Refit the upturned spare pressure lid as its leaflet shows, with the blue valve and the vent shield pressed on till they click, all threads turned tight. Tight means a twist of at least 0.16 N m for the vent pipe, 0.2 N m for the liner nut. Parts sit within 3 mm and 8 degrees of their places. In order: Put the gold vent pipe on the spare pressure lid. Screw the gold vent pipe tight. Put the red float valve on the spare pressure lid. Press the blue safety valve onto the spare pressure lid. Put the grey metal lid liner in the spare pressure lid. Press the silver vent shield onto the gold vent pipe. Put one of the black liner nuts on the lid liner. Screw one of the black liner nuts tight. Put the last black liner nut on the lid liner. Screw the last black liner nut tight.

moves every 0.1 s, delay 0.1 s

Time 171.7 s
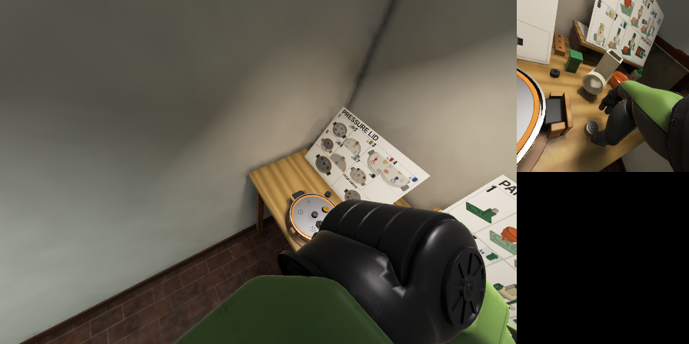C555 R575687281504600496598495482048t515516625i523578626m506578626r490540566e596610242 E463554

R505514491491494501500
R501505497
hold
hold
hold
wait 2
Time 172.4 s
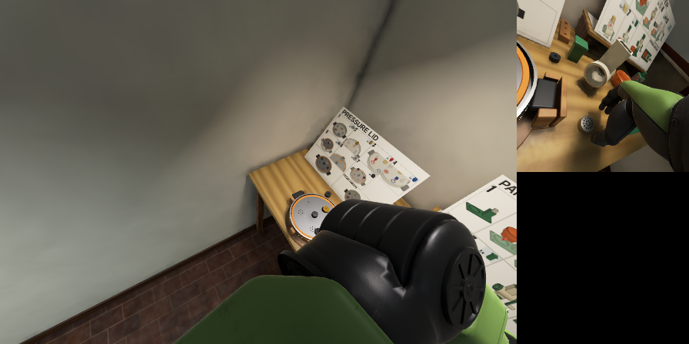C555 R576692277504599486599495489048t515516625i523578626m506578626r490540566e594611240 E463554

R500500501
hold
R500500501500500500500
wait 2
R501505503504503500500
R502510506508507500500
R502515505508509501500
R500517501507508502500
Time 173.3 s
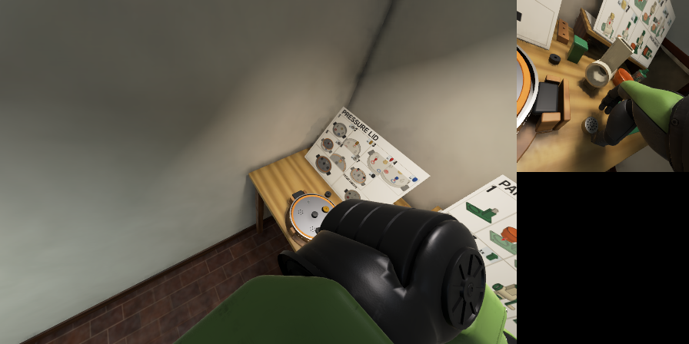C555 R577694279503600491599496484048t515516625i523578626m506578626r490540566e594612240 E463554

R500515499505507502500
R500511499504505501500
R500506500
hold
hold
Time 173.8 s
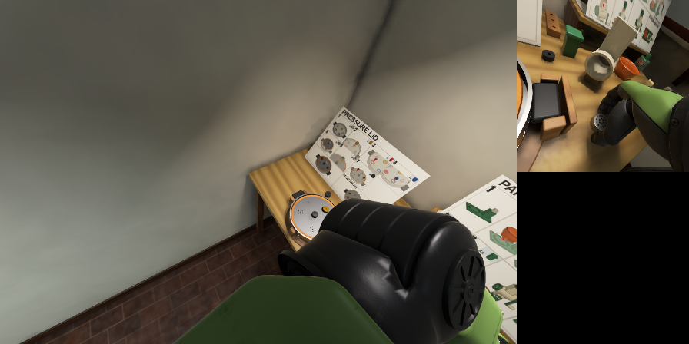C555 R577701279500600500596500474048t515516625i523578626m506578626r490540566e592613239 E463554

hold
Rt500507500i500494500m500494500
hold
Rt500507500i500494500m500494500
Rt500506500i500494500m500494500
Rt500506500i500494500m500494500
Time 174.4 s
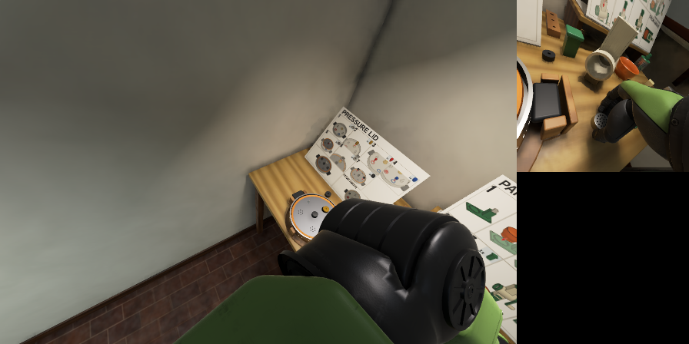C555 R577701279500600500596500474034t515523625i523572626m506571626r490540566e592613239 E463554

Rt500501499i500493499m500499499
Rt500507498i500497499m500498499
Rt501514496i500495498m500495498r500500498
Rt502521495i499493498m500492498r500500497
Ri499491498m499491497r500500497
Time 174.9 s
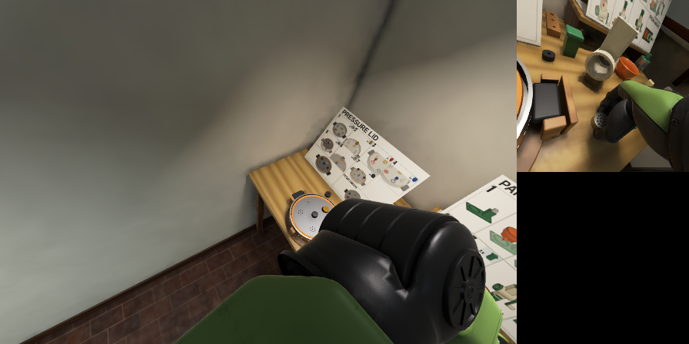C555 R577701279500600500596500474029t515525624i524569625m506569625r490540565e592613239 E463554

Rr500500497
Rr500500497
Rt501517495m500491497r500500497
Rr500501497
hold
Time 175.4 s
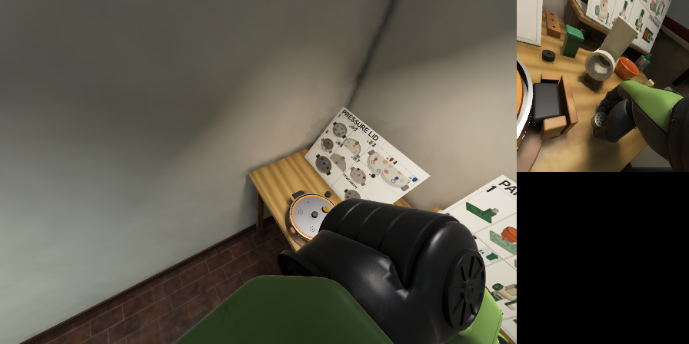C555 R577701279500600500596500474028t515526624i524569626m506569625r490540560e592613239 E463554

R500498500r500501498
R500494500500499500500
R500488500501498500500i498490497r500501498
R500483500501497500500
R498476502502498499500
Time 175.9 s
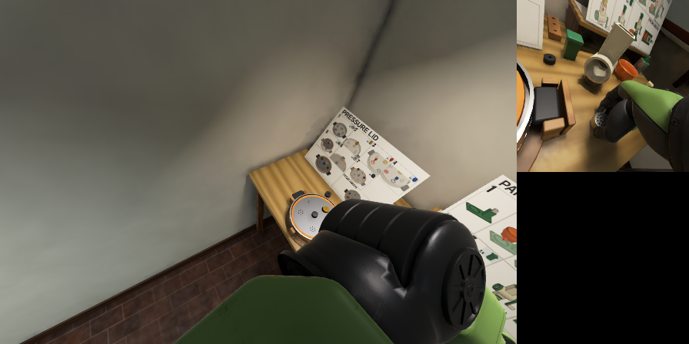C555 R577697279500600501597500476028t515526624i524568625m506569625r490542557e593612239 E463554

R494468507504501498500
R492462513506502497500
R492461520507500497500
R493466528508497498500
R494472536508493499500
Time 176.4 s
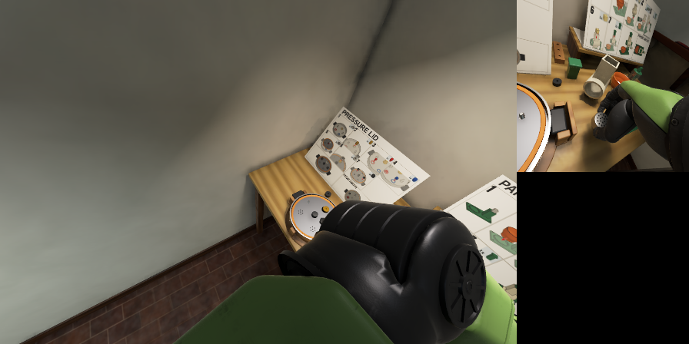C555 R574679286504599510597498476028t515526624i524568625m506569625r490542556e599607243 E463554

R494479541506489499500
R492483543504486499500
R489486544503485499500
R488487542501484499500
R490490532500487499500
